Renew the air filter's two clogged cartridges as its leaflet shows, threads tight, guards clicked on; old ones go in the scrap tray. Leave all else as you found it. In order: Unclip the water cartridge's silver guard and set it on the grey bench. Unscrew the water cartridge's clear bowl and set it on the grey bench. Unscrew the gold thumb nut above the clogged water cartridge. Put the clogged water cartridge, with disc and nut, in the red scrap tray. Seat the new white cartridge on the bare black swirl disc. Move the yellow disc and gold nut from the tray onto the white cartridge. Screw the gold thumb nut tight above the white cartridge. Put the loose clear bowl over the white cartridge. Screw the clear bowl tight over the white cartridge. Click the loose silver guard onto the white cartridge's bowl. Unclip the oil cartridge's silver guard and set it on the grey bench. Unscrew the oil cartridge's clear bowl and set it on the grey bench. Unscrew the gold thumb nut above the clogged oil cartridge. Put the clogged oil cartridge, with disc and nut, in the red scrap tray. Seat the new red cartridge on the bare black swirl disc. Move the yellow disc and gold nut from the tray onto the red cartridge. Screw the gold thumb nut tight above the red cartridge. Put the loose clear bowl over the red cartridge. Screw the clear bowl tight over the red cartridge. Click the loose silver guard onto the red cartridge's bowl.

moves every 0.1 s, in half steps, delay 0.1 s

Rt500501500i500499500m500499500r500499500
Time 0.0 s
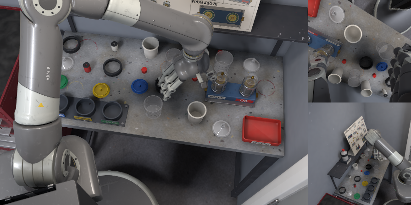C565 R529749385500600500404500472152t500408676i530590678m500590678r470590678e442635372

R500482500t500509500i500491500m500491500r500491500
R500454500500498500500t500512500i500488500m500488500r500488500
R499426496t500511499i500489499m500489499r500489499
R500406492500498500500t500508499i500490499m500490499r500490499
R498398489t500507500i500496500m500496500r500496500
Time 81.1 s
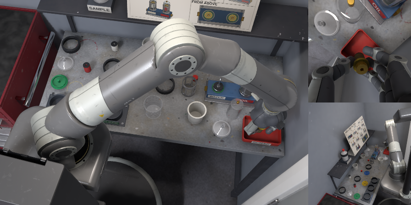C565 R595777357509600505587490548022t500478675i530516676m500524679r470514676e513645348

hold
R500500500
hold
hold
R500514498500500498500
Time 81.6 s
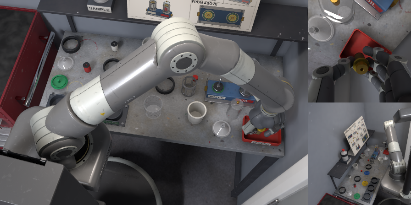C565 R595780357509600504593490537022t500478675i530516676m500524679r470514676e514647350

R500526498
R498532498
R500526500
R500520502
R500516500t500506498m500489497
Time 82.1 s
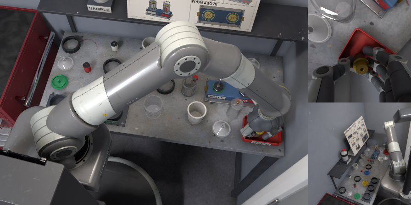C565 R595787356510599504593490536022t500478675i530516676m500524679r470514676e516651350

R500508500t500502499m500496499
R502500500t500499500i500501500m500501500r500501500
Rt500498500i500502500m500502500r500502500
R500500500t500497500i500504500m500503500r500504500
Rt500496500i500505500m500504499r500505500
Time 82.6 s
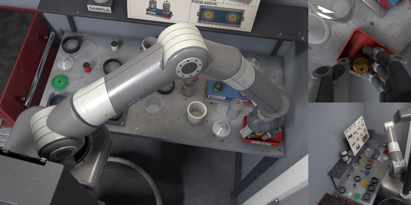C565 R596789357510599504592489537026t500476676i530516676m500526679r470514676e517652350

R500500500t500490500i500512501m500509499r500515501
Ri500512502m500506499r500514502
Ri500510502r500512502
Rr500506501
R500494500
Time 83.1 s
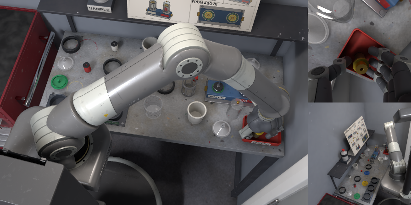C565 R596789357510599504592489537043t500467676i530529677m500533678r470530678e517652350

R500470500500488500500i500502500
R498444500500476500500
R489424502498470500500
R478416508494470497500
R453422522493470497500
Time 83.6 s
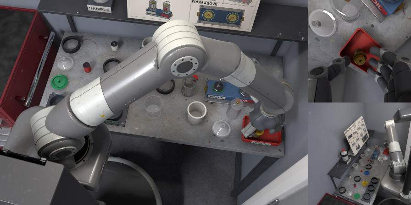C565 R595778357510599505586489550044t500466676i530532678m500533678r470532678e513645347

R429432529493470497500m500499500
R414446535493470497500
R407458538493470495500
R403468539493470495500
R401472540493470495500
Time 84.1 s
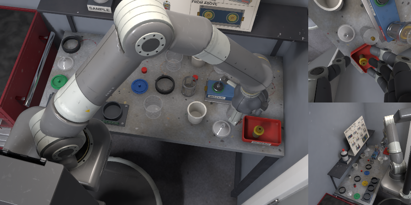C565 R576761364514599502567489573043t500466676i530533678m500532678r470532678e494626348

R400478542495470495500
R402482543495470495500
R402486543495470495500
R400490542495470495500
R400492544495472493500
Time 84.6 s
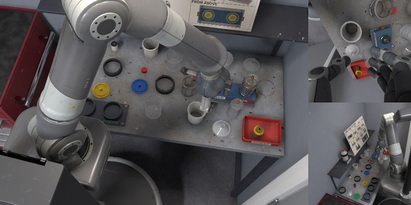C565 R549755376521598502542489590043t500466676i530533678m500532678r470532678e473614348

R402494545497472493500
R402496545497470493500
R402498545497470493500
R402502547500470492500
R404504547500470492500
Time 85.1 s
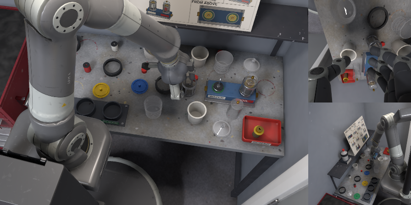C565 R521753388527596506514490598043t500466676i530533678m500532678r470532678e456608346

R404504547499470494500
R405506551499470494500
R405510551500470492500
R405512551501470492500
R409514552503470493500
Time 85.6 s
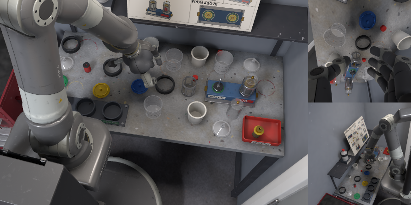C565 R495755402532594514485491598043t500466676i530533678m500532678r470532678e444607346

R411516552503470493500
R412518557503470493500e444512536
R414520559503470493500e435518541
R417524562503470493500e427524543
R423528563503472494500e418532546
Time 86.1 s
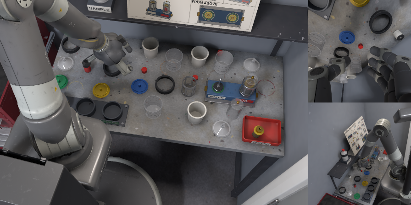C565 R470759417534591526456491590043t500466676i530533678m500532678r470532678e430610355

R443524554505476495500e422532538
R459520543505480495500
R466518540503484496500
R470520541502484498500
R475528548505482497500
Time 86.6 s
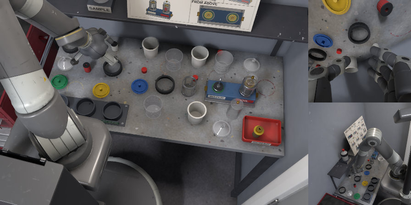C565 R455766431532588535438492578043t500466676i530533678m500532678r470532678e413618366

R479534555507480497500
R485536558507476497500
R496536552507472495500
R505528538507476497500
R505512519504486499500
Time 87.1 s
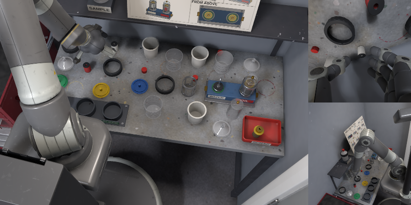C565 R450776446528585545423492563043t500466676i530533678m500532678r470532678e423625380

hold
hold
hold
hold
R510516514
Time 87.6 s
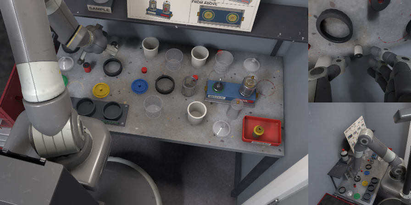C565 R450778448526584548419491558043t500466676i530533678m500532678r470532678e427626383

R517534528
R523546531e516540544
R521548526500500502500e519540542
R515536517e522532533
R510524512e523520521
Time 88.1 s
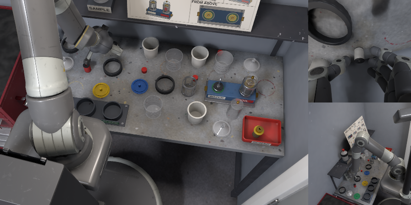C565 R455787454525584547419491558043t500466676i530533678m500532678r470532678e431634392

Re515510509
hold
hold
R500500500t500504500i500497500m500496500r500496500
Rt500512500i500489500m500488500r500488500
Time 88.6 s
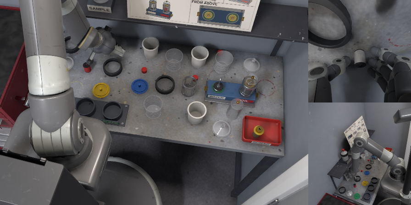C565 R456790456525584548419491558043t500466676i530533678m500532678r470532678e434637394

Ri500489500m500488500r500488500
Rt500510500i500489500m500494500r500495500
Rt500501500i500495500r500495500
Rt500499500i500495500
Rt500503499i500500499m500495499r500498500
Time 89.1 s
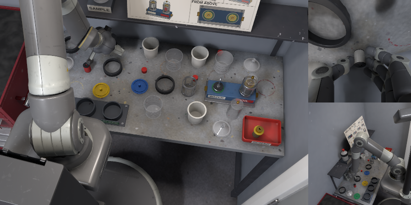C565 R456790456525584548419491558025t500476676i530522678m500524679r470522678e434637394

Rt500507498i500499499m500494498r500498499
Rt500510497i500499499m500494498r500498498
Rt500507498r500499499
Rt500505499
Rm500493498
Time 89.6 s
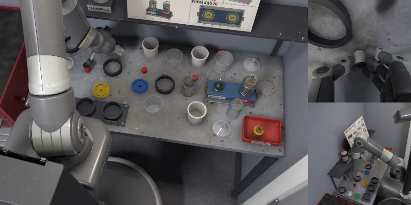C565 R456790456525584548419491558023t500478675i530521677m500524679r470518677e434637394

hold
hold
R497488493500498500500
R493472484500496500500e510474478
R497450471500494498500t500502499m500494498r500501500e520456457
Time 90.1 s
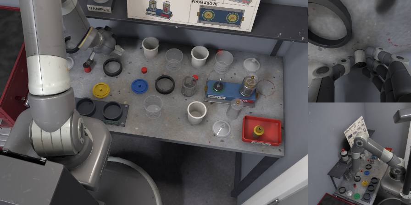C565 R456789455524584548419491558023t500477676i530521677m500524679r470518677e434636394

R510434459500494500500e520442439
R530432451e538438428
R553436445500496500500t500504498e557444423
R571446446500494500500t500505498r500499500
R577454449498494500500i500499500m500494498
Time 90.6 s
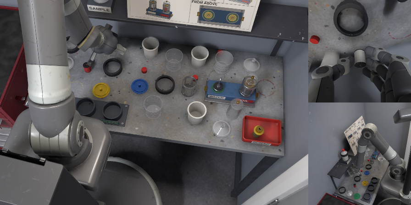C565 R461772444523584549416491554023t500477676i530521677m500524678r470519677e443621377

R566468462t500506498i500498500m500493498
R550480475500498500500m500492498r500499500
R543486480500498500500t500505499i500499500m500493498
R545486478500498500500t500502500i500502501m500494499r500501501
R545486478
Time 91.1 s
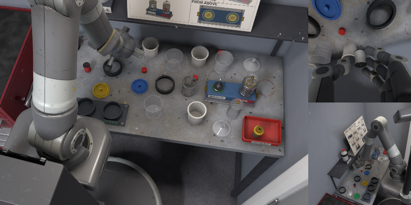C565 R477764434521584550414492551023t500478675i530519677m500524678r470517677e457615362

R543486480500498500500i500502500
R542488481500496500500
R543490480
R547490478500498502500
R549490479
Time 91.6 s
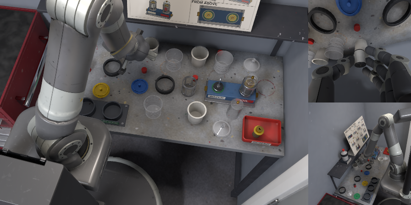C565 R490761428520584550413492549023t500476676i530521677m500523679r470519678e469614350

R553490477500496500500
R557488476
R566488474502496500500
R575488469
R586490465500496500500
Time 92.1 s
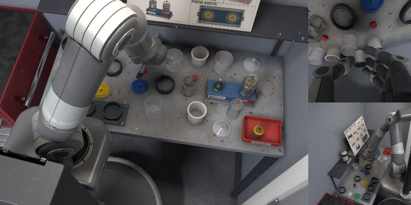C565 R505757422518584550412492546023t500476676i530521677m500523679r470519678e481615337

R594490465500494500500t500504498i500499500r500500499
R598490464500496500500t500505498m500494498r500499499
R600492464500496500500t500506498i500498500e530518461
R598496464500496500500m500493498r500499500e527516477
R598498466502496500500e524514490
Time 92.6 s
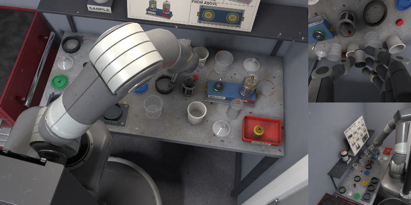C565 R531755412516585551410492542023t500477676i530520677m500524679r470518677e490619322

R600498466500496500500t500502499i500501500m500494498r500501500e522516504
R598502466500494498500e527520507
R587508472500494498500
R565516478500496500500
R539514485e521518508
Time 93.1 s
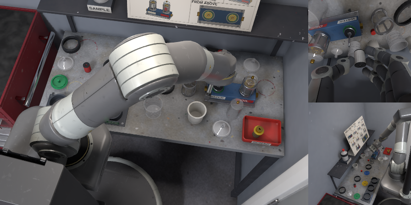C565 R557755403513584552407491537023t500476676i530520677m500523678r470518677e498624322

R515506495
hold
R500500500498500498500
hold
R500500500500500500500
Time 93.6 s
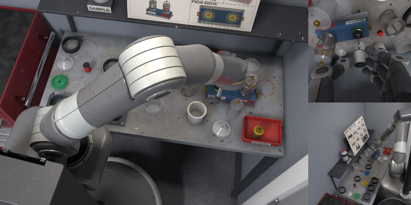C565 R562757401513584552407491536023t500476676i530521677m500523678r470519677e501627323

R500504500500500502500
R502514500499498504500
R502520502497498504500
R502522502
R500526502500500500500
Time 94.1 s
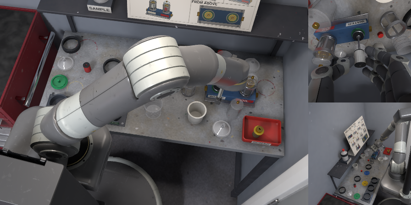C565 R563760401510585551407490535023t500476676i530521677m500523678r470519677e503628324

R498538500
R500546498
R500548500
R500540500
R500528498
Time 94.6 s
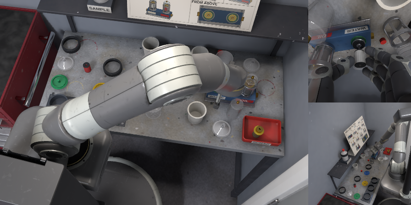C565 R563771401510585551407490535023t500476675i530521677m500523678r470519677e510635324

R500516498
R500506500
hold
hold
Rt500502500m500496499
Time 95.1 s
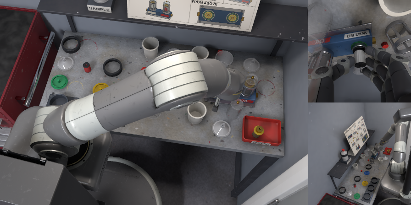C565 R563775401510585551407490535024t500476676i530521677m500523679r470519677e512638323

R498500500t500501500m500499500
Rt500499500i500501500m500501500r500501500
Rt500498500i500503500m500502500r500503500
Rt500496500i500504500m500503500r500504500
Rt500495500i500505500m500504500r500505500
Rt500492500i500509501m500508500r500510501
Rt500493500r500510501
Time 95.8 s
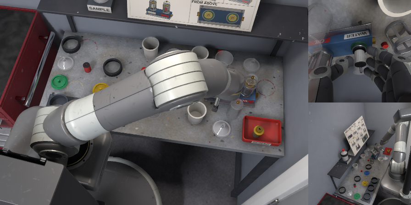C565 R563775401510585551407490535032t500472676i530525677m500528679r470523677e512638323

Rm500504499
Rt500497500i500503500
R500494500t500496500i500504500m500502500r500504500
R500472500500498500500t500497500m500502500r500503500
R500450500500496500500
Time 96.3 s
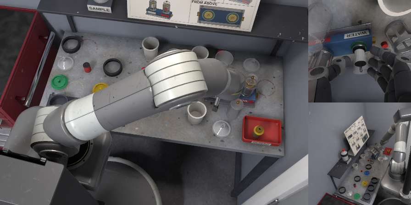C565 R563774401510585551407490535045t500465676i530533678m500533678r470533678e512638323

R500440498496496501500
R508444491491496502500
R526458470487496506500
R543472447482496507500
R556484429478496506500
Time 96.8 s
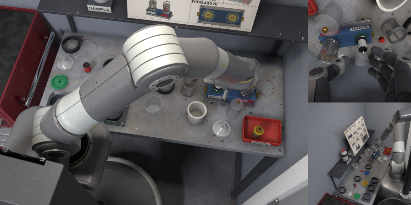C565 R566760396506589545406490532048t500463676i530535678m500535678r470535678e502628330

R563492422477496506500e510514532
R564500420478496508500e517524538
R562506420478496506500e524532535
R562514420477496506500e531538532
R562522420477496506500e537546531
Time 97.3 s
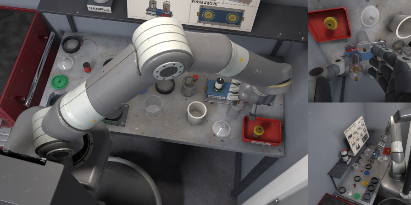C565 R583759375499596527405491530048t500463676i530535678m500535678r470535678e505633338

R559534426477496504500e542556528
R553546433477496504500e538562534
R537550456477496504500e533562541
R520546479479496502500e520552544
R507528493486498499500
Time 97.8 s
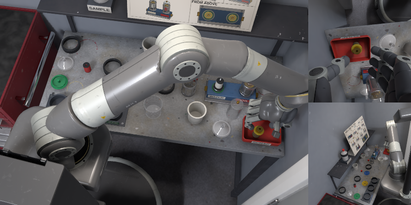C565 R596770358493600506404492528048t500463676i530535678m500534678r470535678e516648346

R502510498
R500500498
R500500500500500500500
R500500502
hold
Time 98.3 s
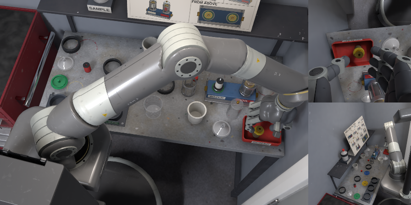C565 R597772357493600502404493528048t500463676i530535678m500535678r470535678e517652350

R498502500t500501500i500499500
R498520498t500504499i500498499m500498499r500498499
R498538498t500501500i500499500m500499500r500499500e508520514
R498546500t500503500i500498500m500498500r500498500e508528522
R500544502t500499500i500499500m500499500r500500501
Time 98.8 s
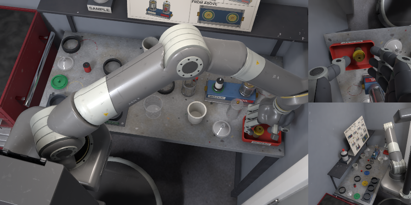C565 R596778357493600502404493528045t500465676i530534678m500533678r470533678e518654351

R500536500
R500524498t500499500
R498512500
hold
hold
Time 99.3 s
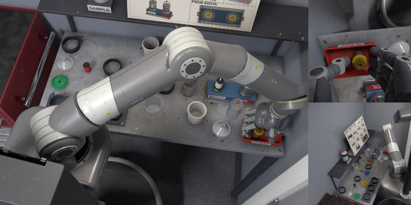C565 R596785357493600502404493528044t500465676i530533678m500533678r470534679e520659353

Rt500504500i500496500m500497500r500495499
Rt500510500i500495500m500490500r500494499
Rt500505500m500496500
Rt500505500i500495500m500496500r500495500
Rt500499500i500495500m500501500r500496500
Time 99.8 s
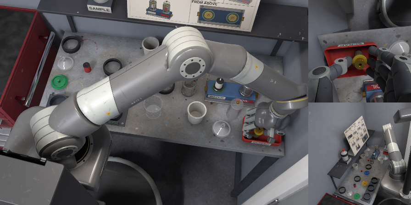C565 R596785357493600502404493528034t500470676i530528678m500528678r470528678e520659353

Rr500496500
R500500500t500502500i500501500m500499500r500501500
Rt500506499i500500499m500497500r500501500
Rt500509498i500499499m500495499r500499499
Ri500497499r500497499
R500500500t500507498m500493498
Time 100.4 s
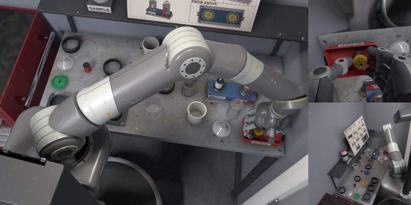C565 R596785357493600502404493528033t500472676i530525677m500529678r470526678e520659353

Ri500498500m500492498r500498500
hold
Ri500499500r500499500
Rm500491498r500499500
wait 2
R500490500500494500500
R500478500500490500500
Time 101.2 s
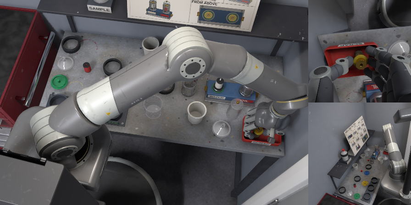C565 R596785357493600502404493528032t500474675i530522677m500529678r470522677e520659353

R497460506500490498500
R492446511500488500500
R484440521500488500500
R476444530500490500500
R470450541498488500500
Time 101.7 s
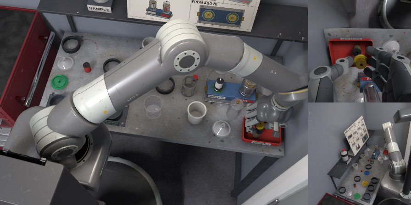C565 R595773359494600502402494518032t500474675i530522677m500529678r470522677e515652354

R465456546498488502500e469464513
R462466552500488502500
R462472552500490500500
R459478555500488502500
R458480559500488502500
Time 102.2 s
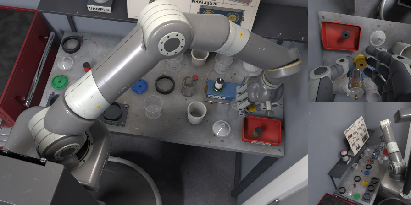C565 R585762372494600501400494507032t500474675i530522677m500529679r470522677e506642358

R458486559500488500500
R459490557500488500500
R457494557500490502500e470492529
R456498559500490502500e471496533
R458504559502488502500e474498530
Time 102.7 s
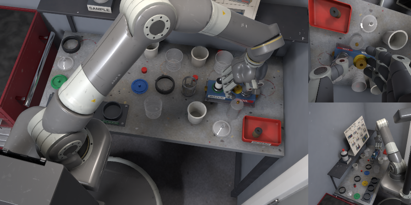C565 R573759388494600500400494496032t500474675i530522677m500529679r470522677e497637365

R461508556502488500500e477498524
R465518546500488500500e484502519
R473522538500490500500e493506517
R484516519500494500500e496504509
hold
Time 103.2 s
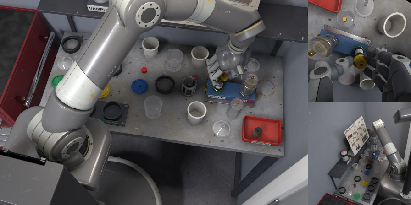C565 R563762402494600499401493485032t500474675i530522677m500529678r470522677e492638372

hold
hold
R504510501
R506520501
R504522501
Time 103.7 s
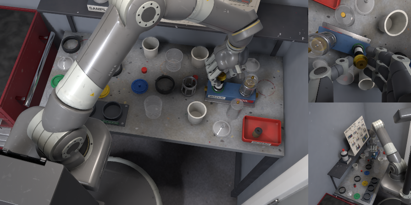C565 R563764403494600499401494484032t500474675i530522677m500529678r470522677e492638373

R502516500
R500514500
R500514500
R500516500
R500514500
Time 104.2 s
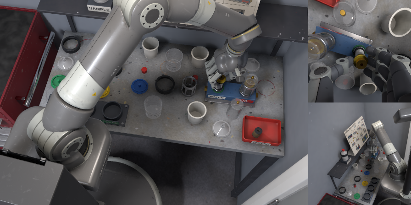C565 R564769403494600499401493484032t500474675i530522677m500529679r470522677e494641374

R500508500
hold
hold
R498500500t500504499m500492498
R496500499t500501500m500497500
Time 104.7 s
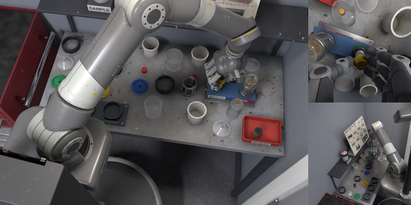C565 R564771403494600499401494484032t500474675i530522677m500529679r470522677e495642375

Rt500499500i500501500m500501500r500501500
Rt500498500i500503500m500502500r500503500
Rt500497500i500504500m500504500r500504500
Rt500497500i500504500m500504500r500504500
Rm500502500
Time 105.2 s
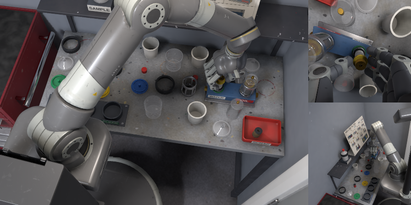C565 R563771403494600499401494484038t500471676i530525677m500532679r470525677e494642375

Rt500498500i500504501m500499500r500503501
R500496500t500504500i500498501m500494499r500498501
R500482500t500512500i500490501m500486499r500490501
R500470500m500486499r500489500
R500478500t500501500i500501500m500499500r500501500
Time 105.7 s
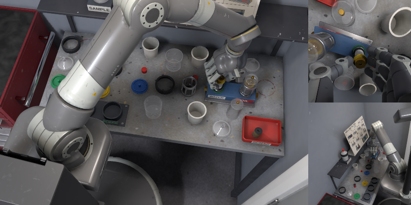C565 R563768403494600499401494484031t500473676i530522678m500528679r470522678e494641374

R500492500t500501498i500503499m500502499r500503499
Rt500501498i500503499m500502499
R502500500t500508498i500495499m500494499r500495499
Rt500508498i500494499r500494499
Rt500499501i500497501m500499500r500497501
